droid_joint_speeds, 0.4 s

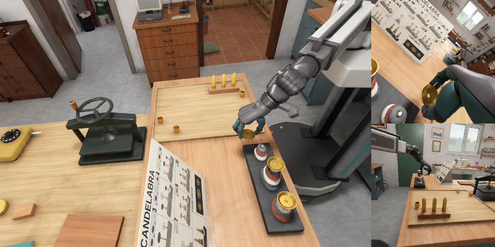R joints -52 84 50 -26 -55 47, 479 461 940, 1 1 -100, 97 26 1, 46, tips 15 14 122, 23 75 123, 6 75 124, -8 28 64, -17 31 56. Torso joints 697. Base. Camera 580 977 1532, 17 -67 -72, -98 -15 -9

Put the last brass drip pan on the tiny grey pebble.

[-0.28, -0.05, -0.031, -0.21, -0.17, 0.47, 0.67, 0.000, 0.000, 0.000, 0.000, 0.000, 0.000, 0.000, 0.000, 0.000, 0.000, 0.000, 0.000, 0.000, 0.000, 0.000, 0.000, 0.000, 0.000, 0.000]
